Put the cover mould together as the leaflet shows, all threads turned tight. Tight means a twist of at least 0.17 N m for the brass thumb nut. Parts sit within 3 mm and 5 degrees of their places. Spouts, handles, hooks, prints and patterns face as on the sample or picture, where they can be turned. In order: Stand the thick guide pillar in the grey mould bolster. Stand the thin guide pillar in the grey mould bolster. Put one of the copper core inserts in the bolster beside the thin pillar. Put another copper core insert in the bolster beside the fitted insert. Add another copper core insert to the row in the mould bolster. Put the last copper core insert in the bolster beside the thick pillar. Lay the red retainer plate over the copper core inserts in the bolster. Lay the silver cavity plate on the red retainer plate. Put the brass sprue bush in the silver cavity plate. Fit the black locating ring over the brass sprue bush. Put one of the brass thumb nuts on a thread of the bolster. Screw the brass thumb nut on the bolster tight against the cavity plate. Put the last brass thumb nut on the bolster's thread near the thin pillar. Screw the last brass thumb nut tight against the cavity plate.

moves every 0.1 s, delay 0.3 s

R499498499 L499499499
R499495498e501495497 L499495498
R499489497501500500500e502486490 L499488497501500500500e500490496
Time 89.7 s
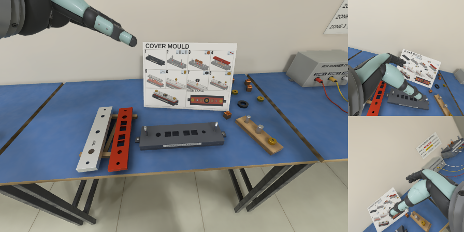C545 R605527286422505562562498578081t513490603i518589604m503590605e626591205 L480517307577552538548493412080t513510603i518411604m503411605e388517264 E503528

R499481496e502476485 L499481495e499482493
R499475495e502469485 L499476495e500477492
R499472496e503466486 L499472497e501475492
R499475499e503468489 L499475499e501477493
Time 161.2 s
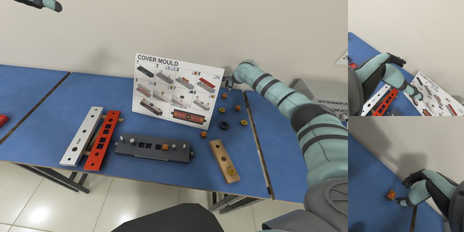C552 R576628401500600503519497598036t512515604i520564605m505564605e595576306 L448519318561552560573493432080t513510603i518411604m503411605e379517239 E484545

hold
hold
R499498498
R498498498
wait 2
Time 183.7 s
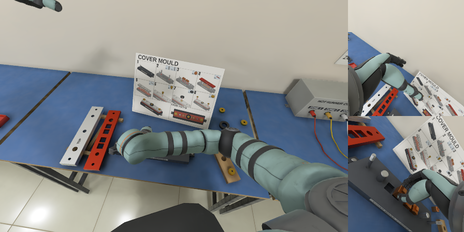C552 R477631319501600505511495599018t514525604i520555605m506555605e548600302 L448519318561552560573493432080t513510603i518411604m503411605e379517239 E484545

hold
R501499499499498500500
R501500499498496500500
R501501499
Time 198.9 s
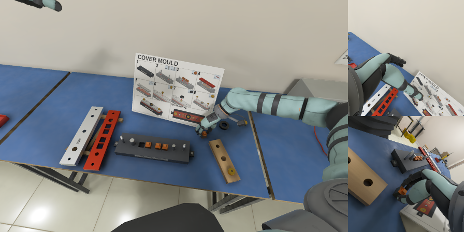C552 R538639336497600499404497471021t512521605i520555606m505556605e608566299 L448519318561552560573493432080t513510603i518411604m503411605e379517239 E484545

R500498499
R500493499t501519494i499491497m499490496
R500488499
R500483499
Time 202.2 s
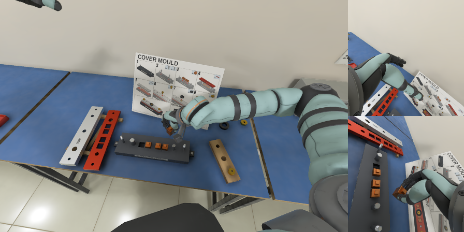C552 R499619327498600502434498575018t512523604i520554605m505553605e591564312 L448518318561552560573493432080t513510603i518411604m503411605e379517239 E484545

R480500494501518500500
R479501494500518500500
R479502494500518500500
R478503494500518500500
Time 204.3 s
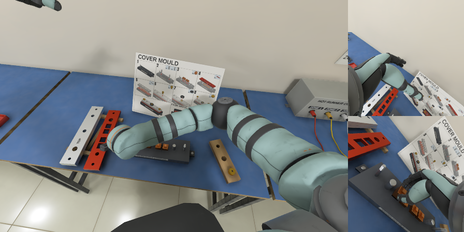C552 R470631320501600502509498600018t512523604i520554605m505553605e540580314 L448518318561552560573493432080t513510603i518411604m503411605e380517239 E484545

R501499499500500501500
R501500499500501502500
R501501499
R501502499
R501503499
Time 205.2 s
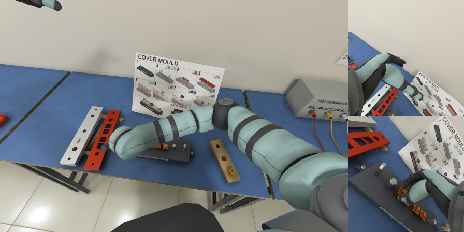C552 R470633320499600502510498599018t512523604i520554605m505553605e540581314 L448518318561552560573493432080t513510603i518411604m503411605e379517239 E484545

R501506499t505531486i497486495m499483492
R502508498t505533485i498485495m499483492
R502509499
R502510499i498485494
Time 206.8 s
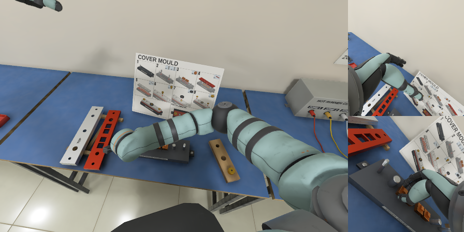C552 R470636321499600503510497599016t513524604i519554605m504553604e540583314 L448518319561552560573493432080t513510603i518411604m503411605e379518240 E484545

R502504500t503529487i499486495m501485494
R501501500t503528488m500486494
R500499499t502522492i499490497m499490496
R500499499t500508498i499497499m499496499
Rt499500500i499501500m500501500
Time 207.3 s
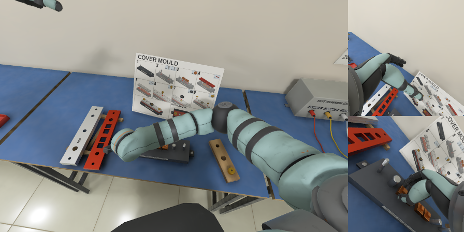C552 R470636321499600502510498599017t513524604i520554605m506553604e540583313 L448519319561552560573493432080t513510603i518411604m503411605e379518240 E484545

Rt500499500i499501500
Rt500499500i500502500m500502500
Rt500499500i500502500m500502500
Rt500498500i500503500m500503500
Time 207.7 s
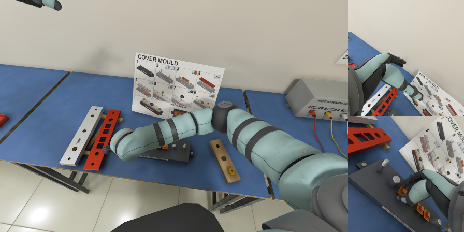C552 R470636320499600502510498599018t513523604i520554605m506553605e540583313 L448518318561552560573493432080t513510603i518411604m503411605e379517239 E484545

hold
Rt500498500i500501500
R501495499m500501500
R501492499501501499500m500501500
R501491499
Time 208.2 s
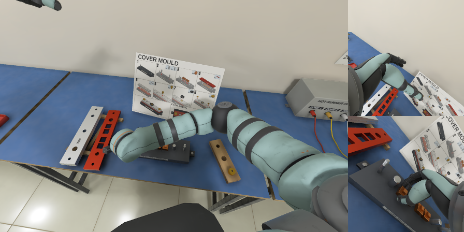C552 R470636320499600502510498599025t512520604i520558605m506557605e540583313 L448518318561552560573493432080t513510603i518411604m503411605e380517239 E484545

R501492498501501500500t500501500i500501500
hold
R502497499
hold
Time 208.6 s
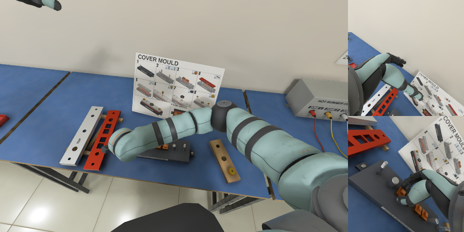C552 R470634320500600503511497599027t512519604i520558605m506558605e540582313 L448518318561552560573493432080t513510603i518411604m503411605e380517239 E484545

Rt500505500i500497500m500495500
hold
Ri500497500
Rt500504500i500497500m500495500
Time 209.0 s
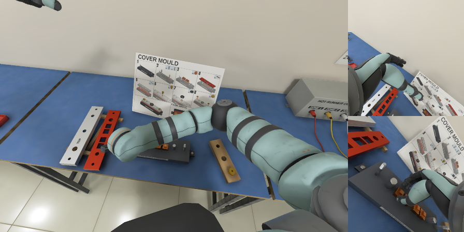C552 R470632319500600504511496599026t512520604i520559605m506559605e540581313 L448518318561552560573493432080t513510603i518411604m503411605e380517239 E484545

Ri500497500m500495500
Rt500504500i500497500m500495500
Rt500504500i500497500m499495500
Rt500504500i500497500m500495500
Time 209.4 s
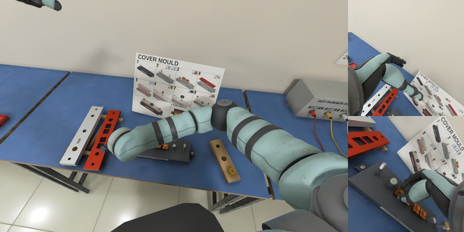C552 R470632320500600504511496599017t513525604i520556605m506553605e540581313 L448518318561552560573493432080t513510603i518411604m503411605e380517239 E484545

Rt500504500i500497500m499500500
R501499499i500496500
Rt500499500
Ri500496501
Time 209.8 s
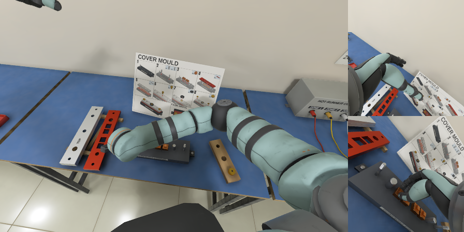C552 R470632320500600504511496599008t513529604i520552605m505548606e540581313 L448518318561552560573493432080t513510603i518411604m503411605e379517239 E484545

Ri500496501m501500500
Rt500505499i500499499m500498499
Rt501509498i499498498m500496499
Ri499498498
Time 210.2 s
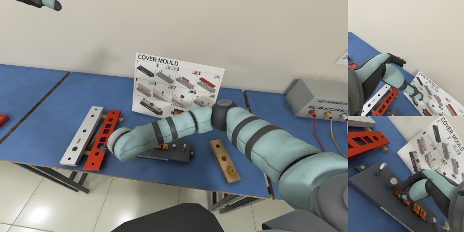C552 R470632320500600504511496599007t513529605i520548605m505549605e540581313 L448518318561552560573493432080t513510603i518411604m503411605e380517239 E484545

Ri500497499
Ri500497499m500497498
Rt500506498m500496498
hold
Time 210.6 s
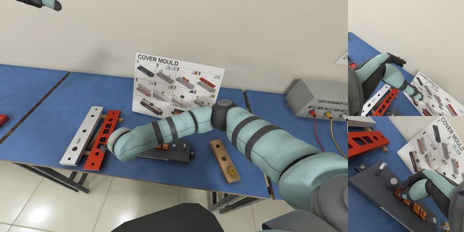C552 R470632320500600504511496599003t513531604i519548605m505548605e540581313 L448518318561552560573493432080t513510603i518411604m503411605e379517239 E484545

hold
R501501499
R501504499
R501506499
R501508499t501507498i500499500m500497499
R501510499
R502511499
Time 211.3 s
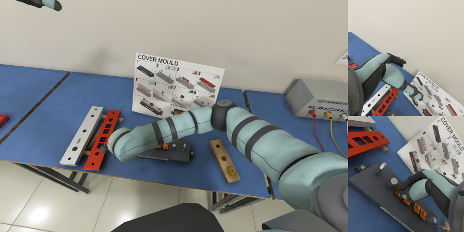C552 R470633320500600504511496599003t512531604i520546605m505547605e540581313 L448518318561552560573493432080t513510603i518411604m503411605e379517239 E484545

R502511499499500499500
hold
hold
hold
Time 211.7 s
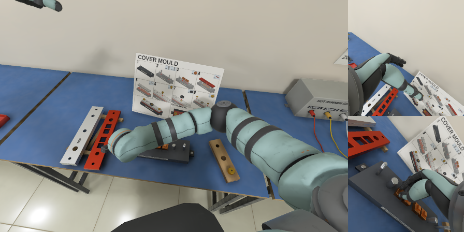C552 R470633320500600505511495599004t512530605i520547605m505548605e539582314 L448518319561552560573493432080t513510603i518411604m503411605e379518240 E484545

Li501500500
Lm501500500
Li502500500m502500500
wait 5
R502507499
R501504499
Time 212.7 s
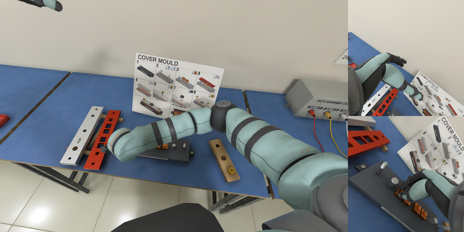C552 R470634321500600504511496599004t512530605i520546605m505548605e539582314 L448518319561552560573493432080t513510603i520411604m505411605e379518241 E484545

R501501499
R501499499t501507498i499499499m500497499
R501499499t500502500i500499500m500499500
Rt500499500i500501500m500501500
Rt500498500i500502500m500502500
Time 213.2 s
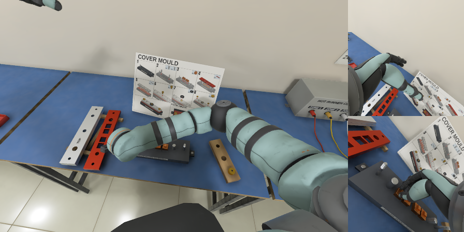C552 R470633320501600504511496599004t512530605i520546605m505548605e539582313 L448518319561552560573493432080t513510603i520411604m505411605e379517240 E484545

Rt500498500i500502500m500503500
Rt500497500i500503500m500503500
Rt500495500i500506500m500506500
Ri500506500m500504500
Rt501497500
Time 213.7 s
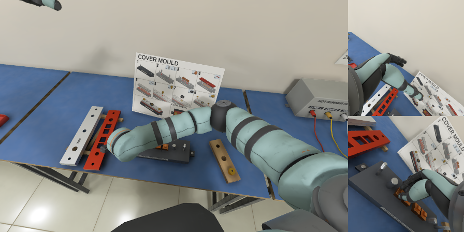C552 R470633320501600504511496599009t512528605i520548605m505550605e539582313 L448518318561552560573493432080t513510603i520411604m505411605e380517239 E484545

Rt501499500i500502501
R502498500 L501500499t500498501i500505501m500503500
R503493503m500500501 L500505500501503502500t500496501i500508501m500505500
R506487506 L499510502502507504500t500495501m500505500
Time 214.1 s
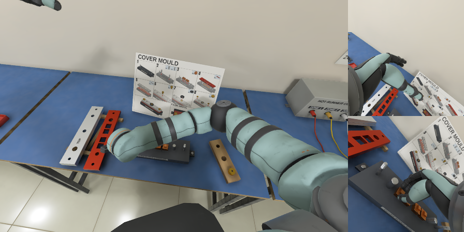C552 R470633320501600504511496599018t512524605i520554605m505554605e539582313 L448518318561552560573493432080t513510603i520411604m505411605e380517239 E484545

R510478512 L496516502503511506500t500495501m500505500
R514470518 L495520502504513507500m500504500
R518465523 L495522503504514508500t500497500
R520462527 L496521503504515508500t500499500i500501500
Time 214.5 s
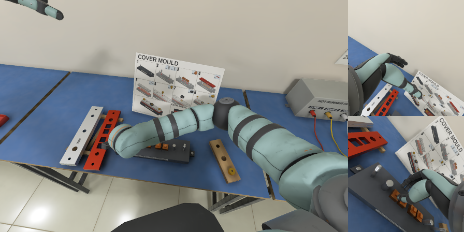C552 R472629322501600504511496599018t512524605i520555606m505555606e541580314 L448522319563553557568497427077t513507604i520419605m505415605e378520238 E484545

R522461528 L496520503504516508500t500492502i500505501m500505500
R522460528 L496519503504516508500t500500499i500499500m500501500
R522460528 L496520503504515508500t500495500i500502500m500503500
R522461527500501499500 L496519503504515508500t500504498i500497499m500498500
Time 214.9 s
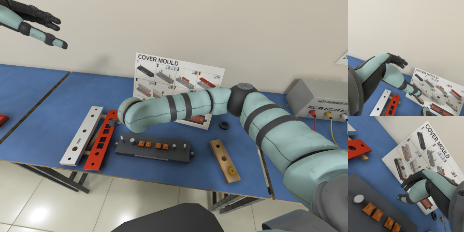C552 R479614333500600504511496599018t512524605i520555606m505555606e550571319 L445532320568558545550509414071t513503605i520420605m505419605e374528233 E484545

R522461527 L497518503504515508500t500503499m500498500
R522460527 L497517502505515508500
R522459526 L497517502505516509500t500501500i500499500
R523459525 L497516503504516509500
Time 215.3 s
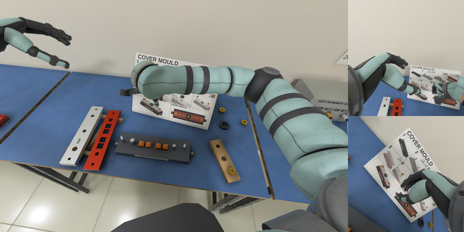C552 R489597346501600503512497599018t512524605i520555606m505555606e560560321 L443542321569564532526520405067t513501605i520420605m505421605e371534230 E484545

R523459524e512486498 L497516503504515509500
R522459524e509487498 L497516502505515508500
R522458523e508485498 L497516502505515508500
R521458521e504485499 L497516502505515509500
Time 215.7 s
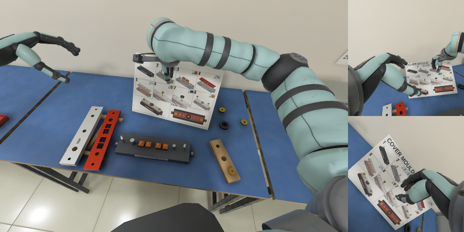C552 R498579358501600503512497599018t512524605i520555606m505555606e567551321 L441550323567571520500528404071t513503605i520419605m505419605e371539231 E484545

R519462519 L497516502504515509500
R517468516 L497516502504516509500
R514478511501499501500 L498515502505516508500
R510489507 L498516502505515508500
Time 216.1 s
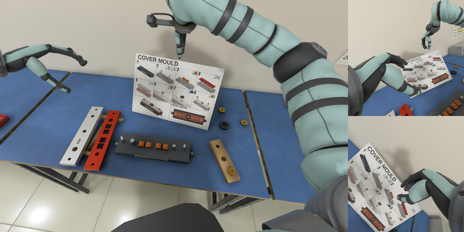C552 R507561369501600503512497599018t512524605i520555606m505555606e571544321 L439558324561578511474533409071t513503605i520419605m505419605e371547234 E484545

L498516502504515508500
R502498500 L497516502504515508500
L497516501505515509500
L497516501505515509500
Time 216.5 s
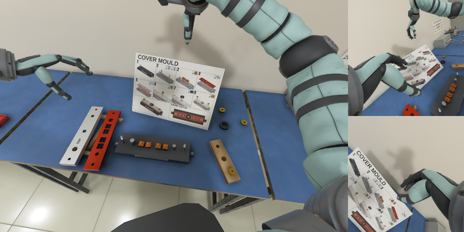C552 R512553373500600503511497599018t512524605i520555606m505555606e573540320 L437565324554584503452534419071t513503605i520419605m505419605e373555240 E484545

L497516502504515509500
L498517502504515509500
L498519502504515508500
L497520501504515508500
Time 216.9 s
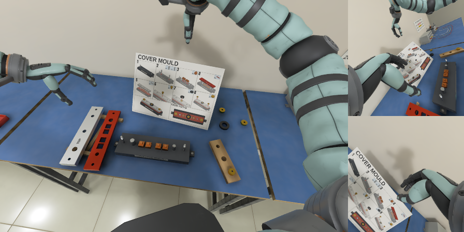C552 R513553374500600504511496599018t512524605i520555606m505555606e573540320 L435574326541591497428531438071t513503605i520419605m505419605e376560246 E484545

L497521501504515509500
L497522502504515509500
L496526502505515508500
L497529501505515508500
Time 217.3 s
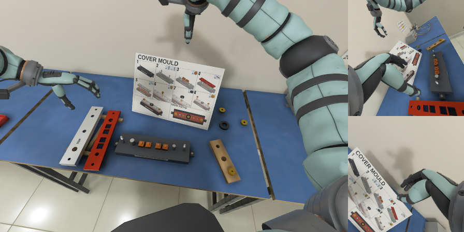C552 R513553374500600504511496599018t512524605i520555606m505555606e573540320 L433584327528596495412524459071t513503605i520419605m505419605e380563252 E484545

L497533501504514509500
L496538502504514508500
L496543501504513507500
L497545501503511506500e513516507
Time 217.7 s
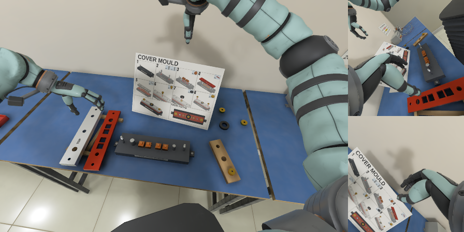C552 R513553374500600504511496599018t512524605i520555606m505555606e573540320 L431595328517598496403516479071t513503605i520419605m505419605e384567257 E484545

L498542500502507505500e512515506
L499535500502504503500
L500525499
L501516499
